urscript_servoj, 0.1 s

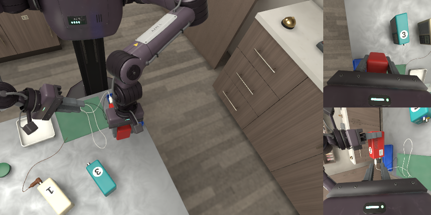R joints 105 65 -100 112 -41 39 151, 469 -91 232, 0 82 -58, 12 -58 -81, 19. L joints 114 16 -110 85 -70 17 162, 559 33 156, 16 -9 -98, 4 -99 9, 50. Torso joints 710. Camera 841 -43 875, -41 29 -87, 32 94 16
servoj([1.8373, 1.1410, -1.7452, 1.9633, -0.7241, 0.6757, 2.6385]) # right
rq_move(210) # right
servoj([1.9900, 0.2854, -1.9284, 1.4795, -1.2255, 0.3041, 2.8338]) # left
rq_move(140) # left
set_torso([0.710])

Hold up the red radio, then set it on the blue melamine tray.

servoj([1.8636, 1.1597, -1.7470, 1.9398, -0.7616, 0.7196, 2.6117]) # right
servoj([1.9908, 0.3171, -1.9347, 1.5960, -1.2508, 0.2960, 2.8615]) # left
rq_move(163) # left
set_torso([0.712])
